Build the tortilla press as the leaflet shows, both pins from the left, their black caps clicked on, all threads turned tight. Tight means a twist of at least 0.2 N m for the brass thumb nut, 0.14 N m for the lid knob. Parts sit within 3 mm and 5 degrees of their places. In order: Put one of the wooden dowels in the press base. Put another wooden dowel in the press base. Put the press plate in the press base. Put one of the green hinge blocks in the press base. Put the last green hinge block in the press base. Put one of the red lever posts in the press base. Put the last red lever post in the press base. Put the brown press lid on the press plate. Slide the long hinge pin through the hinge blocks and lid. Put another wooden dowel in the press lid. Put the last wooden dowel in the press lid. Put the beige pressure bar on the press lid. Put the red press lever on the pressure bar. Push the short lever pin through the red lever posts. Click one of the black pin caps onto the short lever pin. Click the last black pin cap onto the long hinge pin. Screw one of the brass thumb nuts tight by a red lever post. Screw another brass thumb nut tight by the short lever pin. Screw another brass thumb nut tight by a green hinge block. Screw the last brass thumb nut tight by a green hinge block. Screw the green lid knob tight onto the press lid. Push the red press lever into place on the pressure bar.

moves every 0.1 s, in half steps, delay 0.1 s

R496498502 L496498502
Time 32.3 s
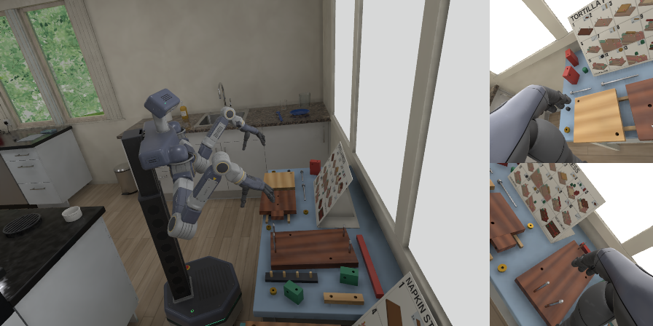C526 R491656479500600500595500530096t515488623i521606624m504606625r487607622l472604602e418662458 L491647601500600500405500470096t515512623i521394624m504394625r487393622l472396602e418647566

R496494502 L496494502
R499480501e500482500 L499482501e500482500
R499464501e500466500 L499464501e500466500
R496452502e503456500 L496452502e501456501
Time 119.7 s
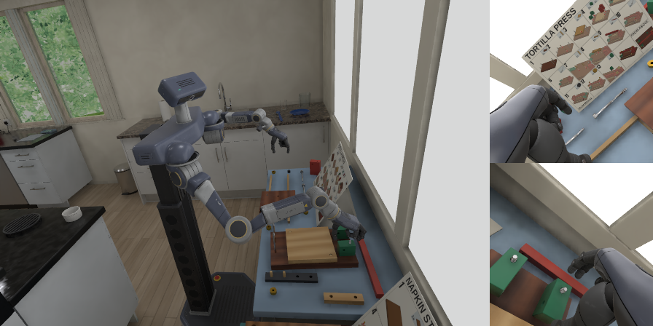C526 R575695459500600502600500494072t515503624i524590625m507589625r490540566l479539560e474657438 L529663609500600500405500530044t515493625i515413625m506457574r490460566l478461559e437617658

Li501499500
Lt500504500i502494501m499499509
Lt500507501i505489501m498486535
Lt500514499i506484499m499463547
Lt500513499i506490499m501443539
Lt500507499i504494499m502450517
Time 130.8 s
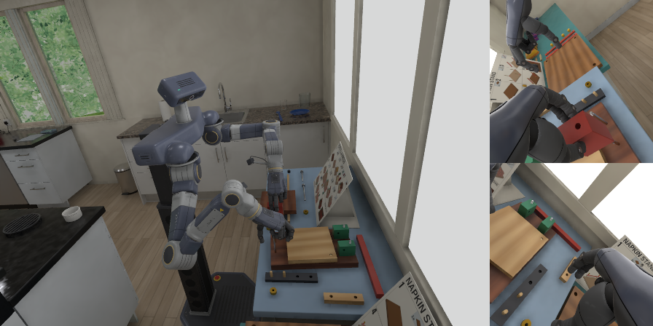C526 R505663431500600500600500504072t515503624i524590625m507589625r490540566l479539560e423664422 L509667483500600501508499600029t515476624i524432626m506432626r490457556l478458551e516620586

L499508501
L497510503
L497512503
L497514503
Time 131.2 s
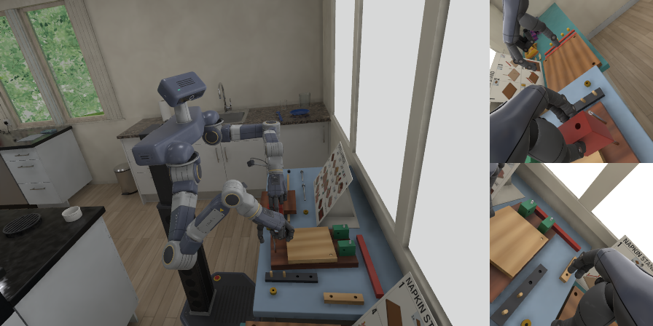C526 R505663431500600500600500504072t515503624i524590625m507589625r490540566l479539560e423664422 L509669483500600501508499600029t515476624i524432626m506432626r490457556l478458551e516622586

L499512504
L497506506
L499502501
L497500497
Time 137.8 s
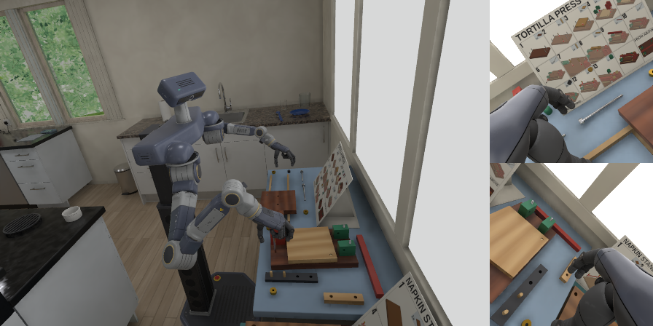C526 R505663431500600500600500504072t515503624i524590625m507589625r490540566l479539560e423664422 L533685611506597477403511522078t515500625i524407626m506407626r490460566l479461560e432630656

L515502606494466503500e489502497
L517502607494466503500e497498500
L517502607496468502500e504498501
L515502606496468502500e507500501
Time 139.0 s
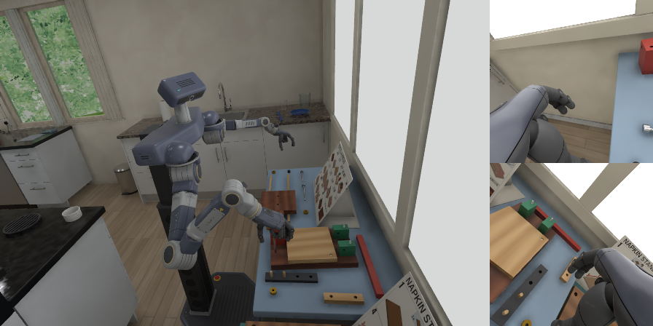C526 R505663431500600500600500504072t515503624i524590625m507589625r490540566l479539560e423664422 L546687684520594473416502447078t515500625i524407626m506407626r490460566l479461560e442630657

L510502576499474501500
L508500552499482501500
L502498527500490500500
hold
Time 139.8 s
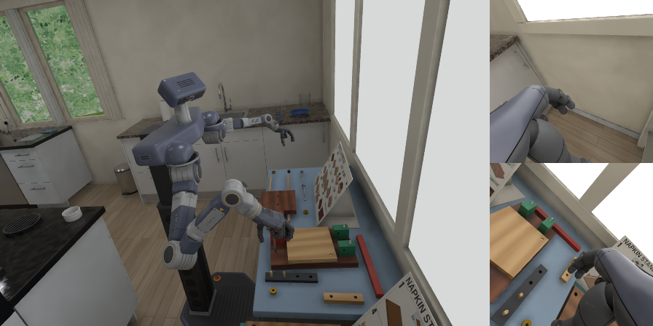C526 R505663431500600500600500504072t515503624i524590625m507589625r490540566l479539560e423664422 L549687699523594475426500433078t515500625i524407626m506407626r490460566l479461560e450630657

L500498497
L498498496
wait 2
L499498499
hold
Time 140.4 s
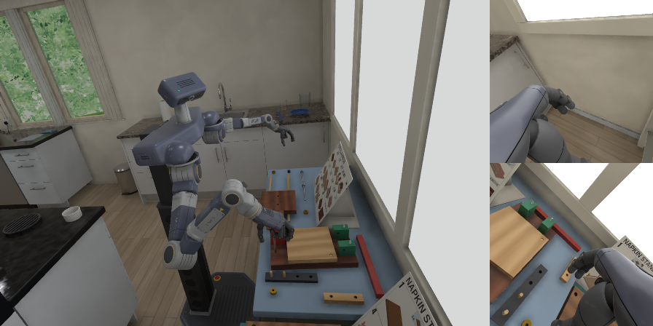C526 R505663431500600500600500504072t515503624i524590625m507589625r490540566l479539560e423664422 L549687699523594475426500433078t515500625i524407626m506407626r490460566l479461560e450630657

B499502497
B496506489
B492512477
B487519464
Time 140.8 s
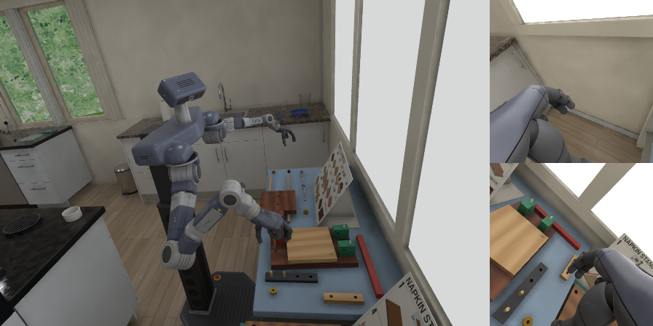C526 R502663430500600500600500502072t515503624i524590625m507589625r490540566l479539560e421664423 L552687697523594474425500434078t515500625i524407626m506407626r490460566l479461560e451630657

B484526453
B481531444
B479535436
B477539430
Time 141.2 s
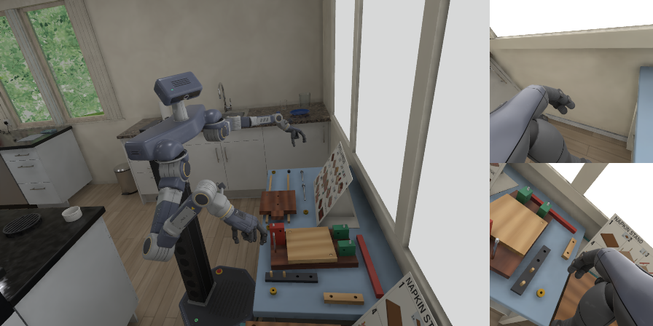C526 R480663431500600500599500487072t515503624i524590625m507589625r490540566l479539560e401664434 L569687688519594471416500446078t515500625i524407626m506407626r490460566l479461560e462630663

B476541426
B475542424
B475542424
B476541426
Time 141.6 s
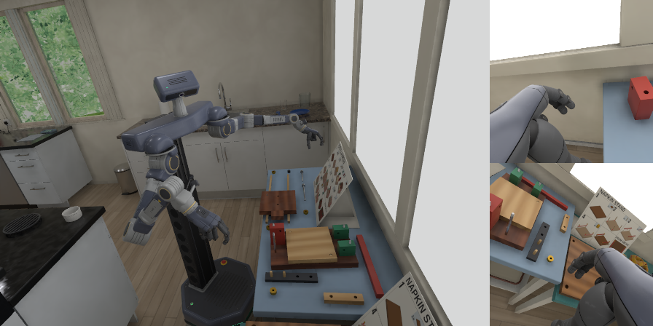C526 R448663439500600500594500465072t515503624i524590625m507589625r490540566l479539560e372664459 L593687668512594468406500467078t515500625i524407626m506407626r490460566l479461560e482630668

B478538431
B480534437
B482530445
B485525455
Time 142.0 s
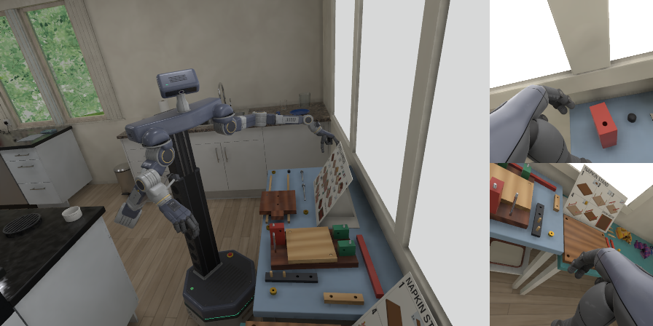C526 R421663452500600500585500447072t515503624i524590625m507589625r490540566l479539560e351664487 L610688647505594466401500487078t515500625i524407626m506407626r490460566l479461560e503630669

B488519466
B492512477
B496505489
hold
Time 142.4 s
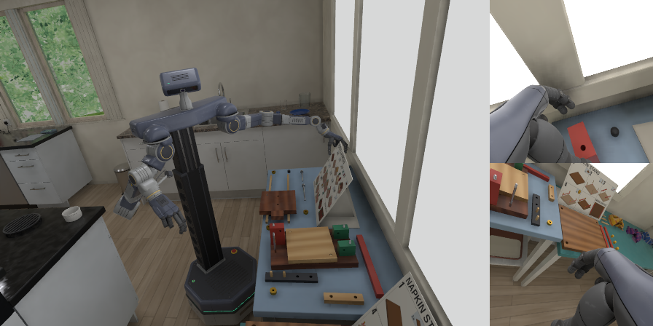C526 R410663460500600500579500439072t515503624i524590625m507589625r490540566l479539560e342665504 L617688636501594466400500496078t515500625i524407626m506407626r490460566l479461560e513629668

hold
hold
hold
hold
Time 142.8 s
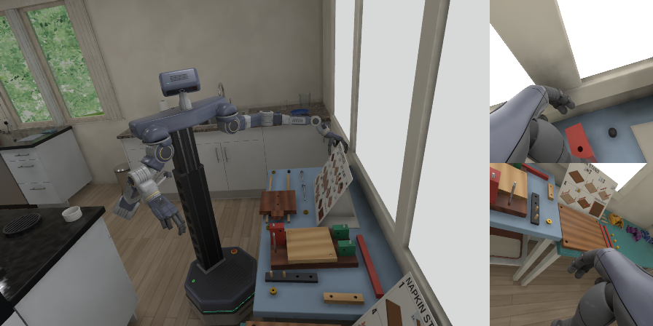C526 R410663459500600500579500439072t515503624i524590625m507589625r490540566l479539560e342664505 L616687635502594466400500496078t515500625i524407626m506407626r490460566l479461560e513629667

hold
hold
hold
L499512501
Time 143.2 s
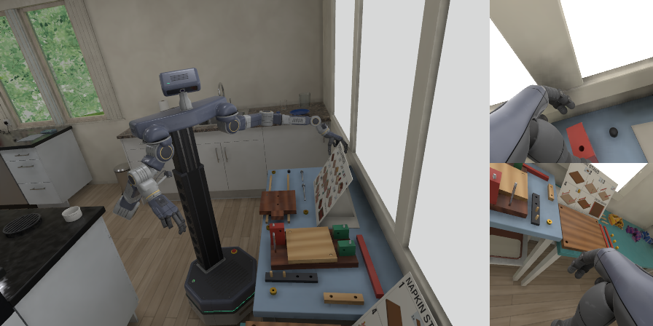C526 R410663459500600500579500439072t515503624i524590625m507589625r490540566l479539560e342664505 L616688636502594466400500496078t515500625i524407626m506407626r490460566l479461560e513630667

L500526506
L500530506
L500524506
L499514504
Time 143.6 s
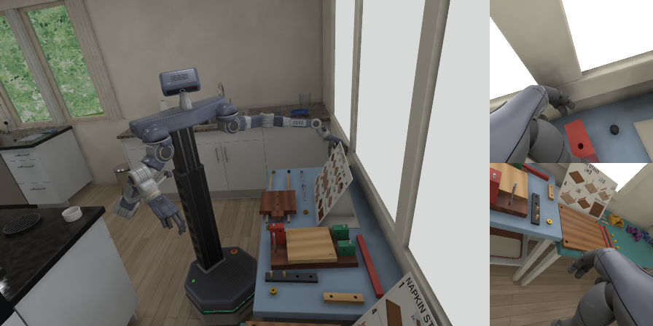C526 R410663459500600500579500439072t515503624i524590625m507589625r490540566l479539560e342664505 L617694637501594466400500496078t515500625i524407626m506407626r490460566l479461560e514633666

hold
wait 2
L497498500
L497506500
L499522501501500501500
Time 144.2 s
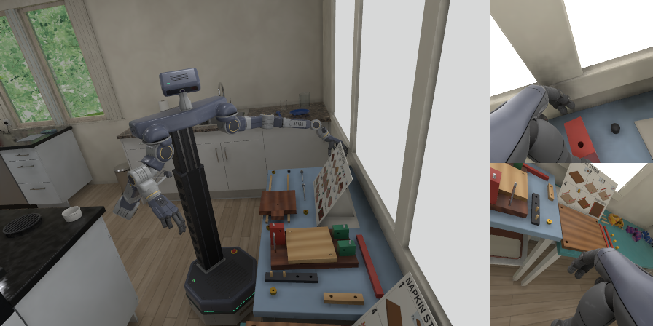C526 R410663459500600500579500439072t515503624i524590625m507589625r490540566l479539560e342664505 L617694637502594466400500496078t515500625i524407626m506407626r490460566l479461560e514634666

L499532501t500496500i500503500m500505500
L497532500
L496522502i500504500
L497510500t500496500i500504500m500505500
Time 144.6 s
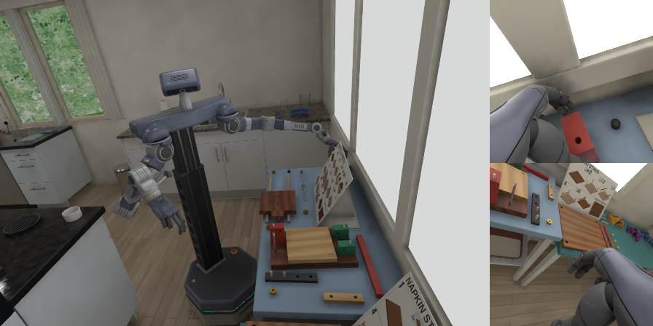C526 R410663459500600500579500439072t515503624i524590625m507589625r490540566l479539560e342664505 L617700637501594466400500496072t515497625i524409626m506411626r490460566l479461560e514637663

Lm500505500
Lt500497500i500504500m500505500
Lt500497500i500504500m500505500
Lt500497500i500504500m500501500
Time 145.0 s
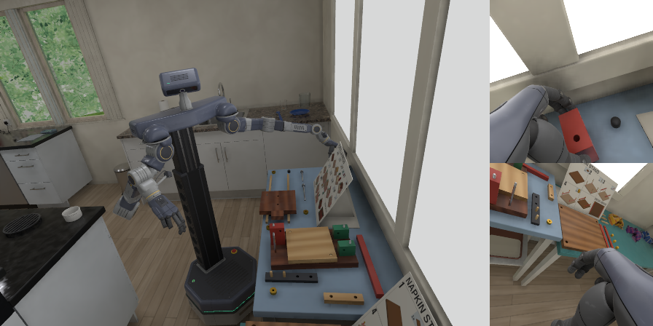C526 R410663459500600500579500439072t515503624i524590625m507589625r490540566l479539560e342664505 L617702637501594466400500496064t515493625i524414626m506416626r490460566l479461560e514638663

Lt500496500i500504500
Lt500501500i500505500
Lt500501500i500500499m500501500
Lt501492500i499503500m500505499r500500499l500500499
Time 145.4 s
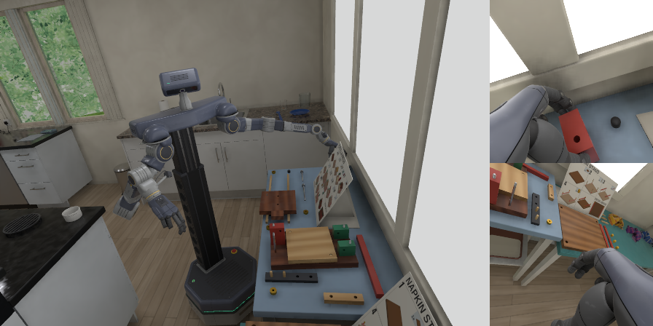C526 R410663459500600500579500439072t515503624i524590625m507589625r490540566l479539560e342664505 L617702637501594466400500496061t515493625i524418626m506417626r490460566l479461560e514638663

L496488502t501483499i499506499m500508498r500500497l500500497
L496470502t501478498i499510500m500510498l501500497
L497458500t501480498i499510499r500500497e499472513
L497456500t501479498i499511499m500511498r500500497l501499497
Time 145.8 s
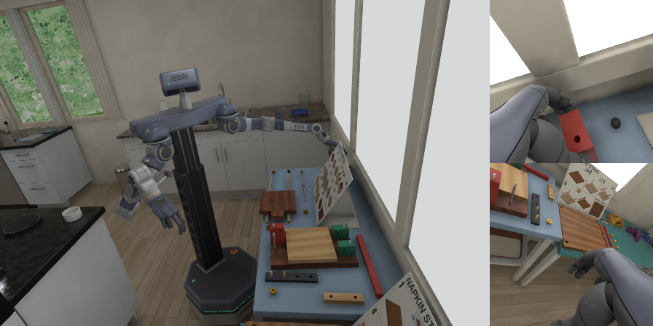C526 R410663459500600500579500439072t515503624i524590625m507589625r490540566l479539560e342665505 L617698637501594466400500496057t515490625i524418626m506418625r490460564l479461557e514635665

L497466500r500500497
Lr500500497l500500498
Lt501479497r500500497l500500498
hold
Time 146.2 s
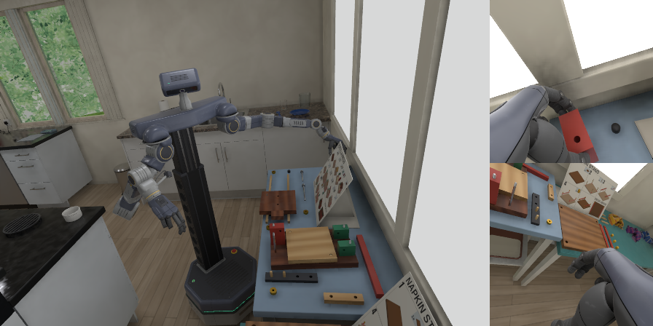C526 R410663459500600500579500439072t515503624i524590625m507589625r490540566l479539560e342665504 L617693637501594466400500496057t515491625i523419625m506419625r490460560l479460555e514633666

L497496500
L497482500r500499498l500499498
L497460500
L497432500
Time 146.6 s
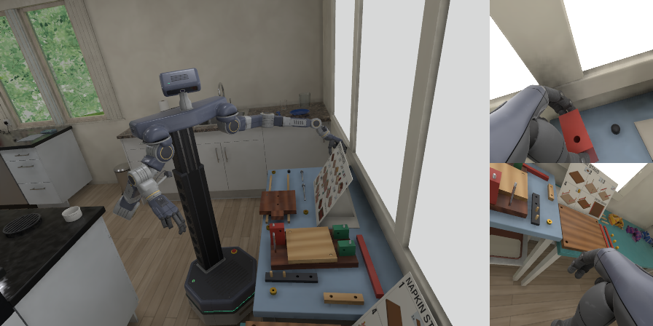C526 R410663459500600500579500439072t515503624i524590625m507589625r490540566l479539560e342665504 L617691637501594466400500496057t515491624i523419625m506419625r491460558l479460552e514632666

L496408502i500511499r499499499l500499499e499450513
L496396502e497442511
L497390500e500442506
L497390500r500498499e503444503
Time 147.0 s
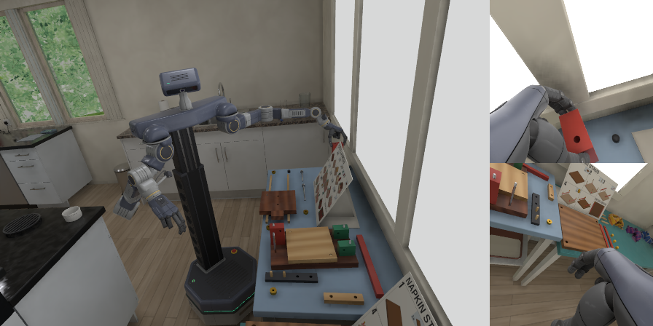C526 R410663459500600500579500439072t515503624i524590625m507589625r490540566l479539560e342664505 L617669637501594467400500496057t514491624i524419625m506419625r490459556l478459551e513620669

L499390499e500442497
L493392496e501446496
L487390490e500442494
L471404475
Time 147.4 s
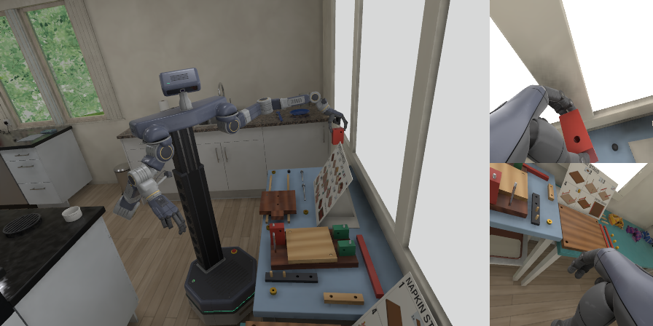C526 R410663459500600500579500439072t515503624i524590625m507589625r490540566l479539560e342664505 L616648636501594466400500496057t514491624i524419625m506419625r490457556l478459551e513610669

L449430455
L432456438
L423480430497502500500
L420494427
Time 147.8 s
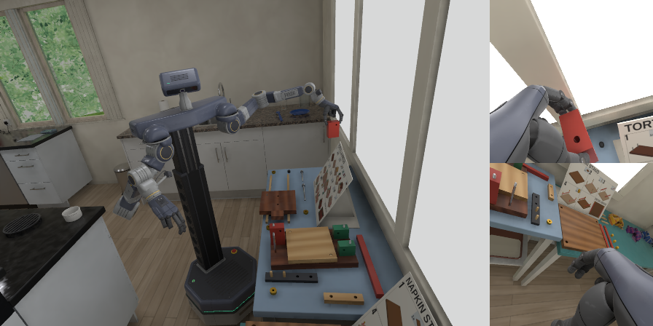C526 R410663459500600500579500439072t515503624i524590625m507589625r490540566l479539560e342664505 L605635626501594467400500496057t514491624i524419625m506419625r490457556l478459551e508600672

L420498424499502501500e476504519
L420498424e485508513
L422498426500504500500e492512509
L422498426e497514506
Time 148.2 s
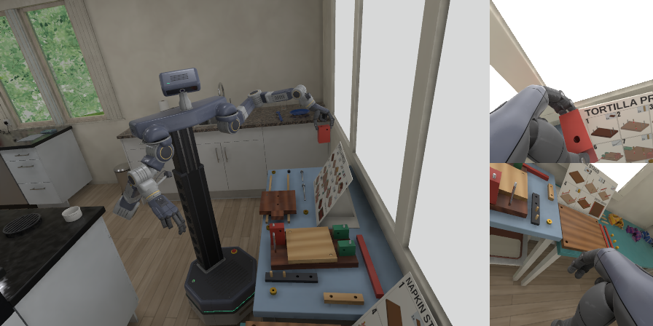C526 R410663459500600500579500439072t515503624i524590625m507589625r490540566l479539560e342664505 L586635608501594466400500498057t514491624i524419625m506419625r490457556l478459551e501600677

L420498427499502501500
L420498427t503479498e511508494
L420498427
L422498426499502501500
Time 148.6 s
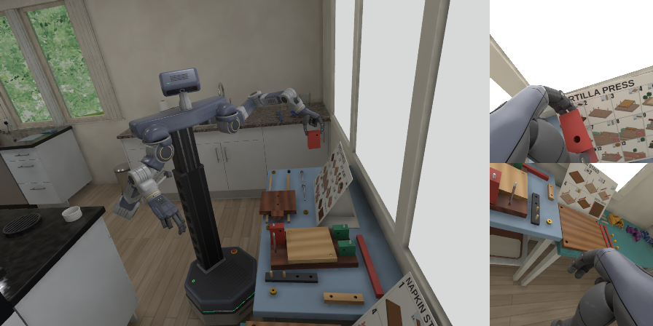C526 R410663459500600500579500439072t515503624i524590625m507589625r490540566l479539560e342664505 L571635593500594466400500498057t515491624i524419625m506419625r490457556l478459551e502601677

L422498426e533500474
L422498426500502500500e540502469
L422500426500504500500e547502459
L422500428e552502448
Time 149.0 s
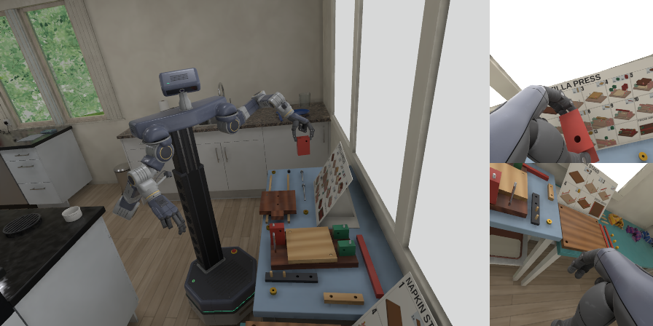C526 R410663459500600500579500439072t515503624i524590625m507589625r490540566l479539560e342664505 L554635577500594466400500500057t516491624i524419625m506419625r490457556l478459551e508601672

L422500426499502501500e561506433
L427502423e566508419
L432506418e567506401
L441512414499502501500e564518387
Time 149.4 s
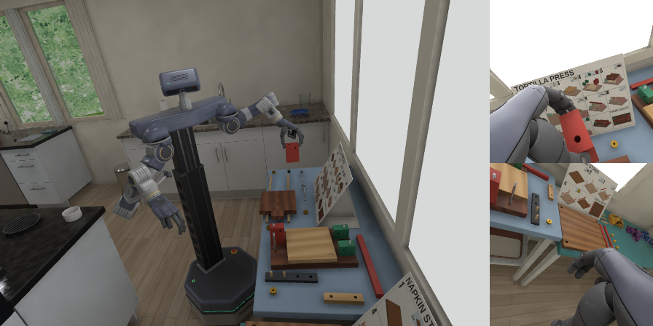C526 R410663459500600500579500439072t515503624i524590625m507589625r490540566l479539560e342664505 L538636560500594465400500501057t516491624i524419625m506419625r490457556l478459551e520602658

L452516408t500479498e556526377
L461522405500502500500e542516377
L466526402500504500500e526498386
L471526403e512486392
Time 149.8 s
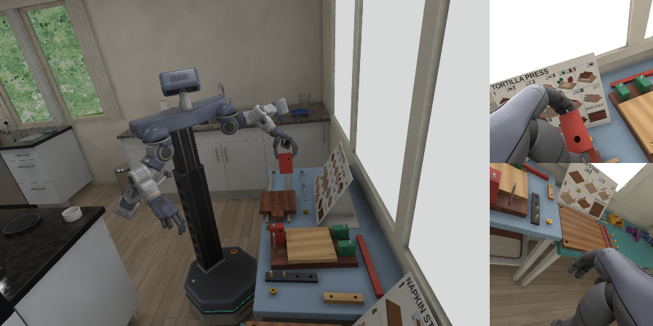C526 R410663459500600500579500439072t515503624i524590625m507589625r490540566l479539560e342664505 L527641537498594465400499503057t515491624i524419625m506419625r490457556l478459551e533605626

L471526403e504490394
L471526403e497502393
L472528404497502500500e489506398
L472526404
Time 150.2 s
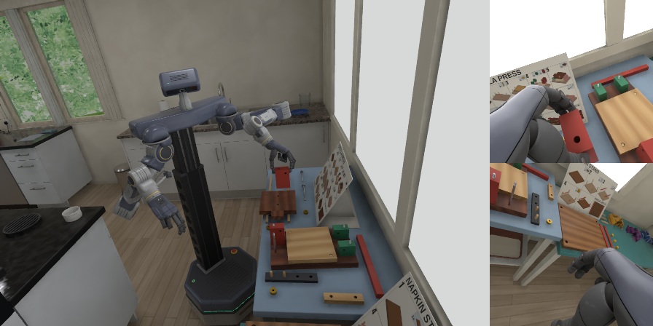C526 R410663459500600500579500439072t515503624i524590625m507589625r490540566l479539560e342665505 L522647518498594465400499503057t514491624i524419625m506419625r490457556l478459551e533604608

L472526404500502500500
L472526404500502500500
L472526404
L472528404497502500500
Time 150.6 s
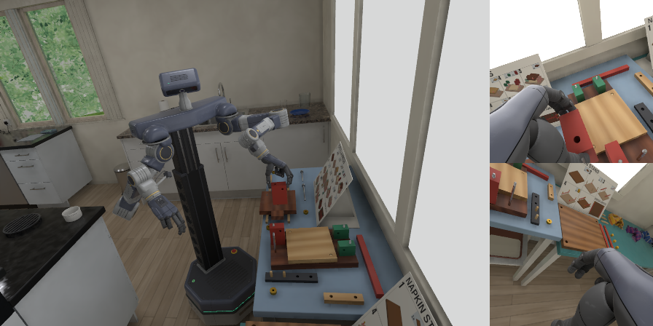C526 R410663459500600500579500439072t515503624i524590625m507589625r490540566l479539560e342665505 L515653496498594465400499505057t514491624i524419625m506419625r490457556l478459551e527607587

L474528406497504500500
L475526410t502478498
L477526417
L484528441e455512449
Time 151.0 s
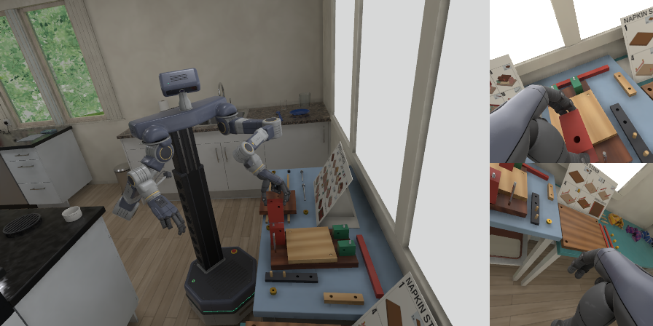C526 R410663459500600500579500439072t515503624i524590625m507589625r490540566l479539560e342665505 L509660473497594465400499507057t515491625i524419625m506419625r490457556l478459551e514614565

L494534472
L500526494
L502512504
hold
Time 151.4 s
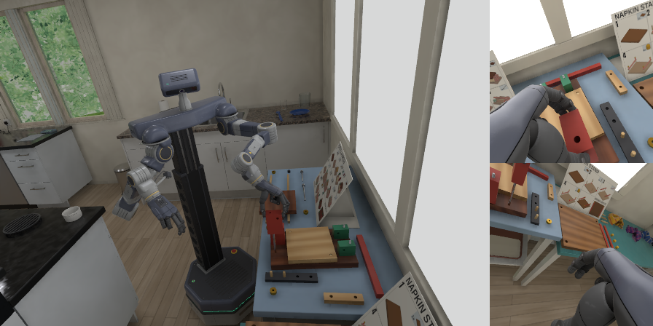C526 R410663459500600500579500439072t515503624i524590625m507589625r490540566l479539560e342665505 L508666468497593464400499507057t515491625i524419625m506419625r490457556l478459551e511616562

hold
hold
hold
hold
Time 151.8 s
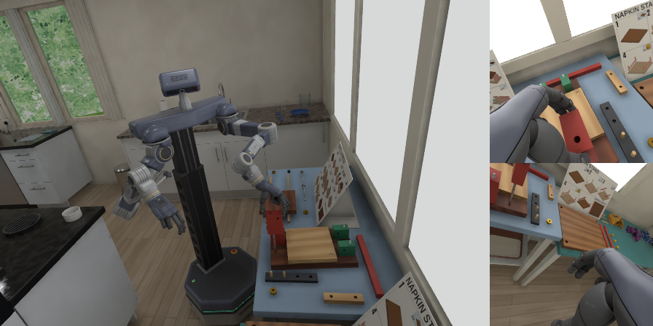C526 R410663459500600500579500439072t515503624i524590625m507589625r490540566l479539560e342665505 L508666469497593464400499507057t515491625i524419625m506419625r490457556l478459551e511616562

L502498507
L503498508
hold
hold
